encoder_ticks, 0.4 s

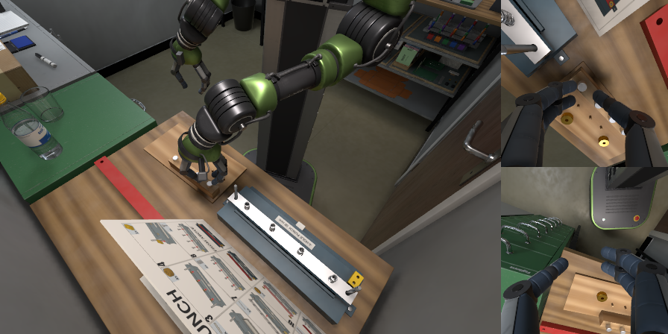R joints 2 -49 126 -41 -77 -85, 151 -294 104, 0 0 -100, -6 100 0, 44, tips 0 -31 145, 12 30 147, -12 30 147. L joints -38 8 82 21 -55 146, 451 -108 85, 0 0 -100, 42 -91 0, 22, tips 0 20 145, 12 -19 147, -12 -19 147. Torso joints 812. Base. Camera 733 97 604, -55 -17 -82, -33 95 2
2066,1489,3486,1581,1168,1076,44,0,-31,145,12,30,147,-12,30,147,1618,2137,2980,2290,1425,3706,22,0,20,145,12,-19,147,-12,-19,147,812,0,0,2048

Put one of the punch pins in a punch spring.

2066,1489,3486,1581,1168,1076,45,0,-30,145,12,30,146,-12,31,147,1619,2140,2942,2300,1457,3688,22,0,20,145,12,-19,147,-12,-19,147,812,0,0,2048
